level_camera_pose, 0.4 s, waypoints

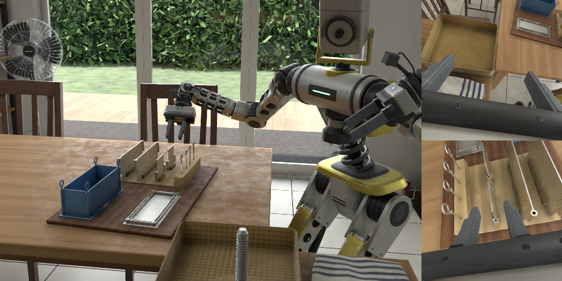R -127 506 1759, -18 63 -75, -97 -1 23, 37. L 304 267 1010, -78 62 11, 17 4 98, 110. Base. Camera 635, 0 29 96, 100 -1 0
R468627690482563425403499523037 L576567502422562511517504598110 B500500500

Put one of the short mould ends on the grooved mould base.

R466636678481563425403499524018
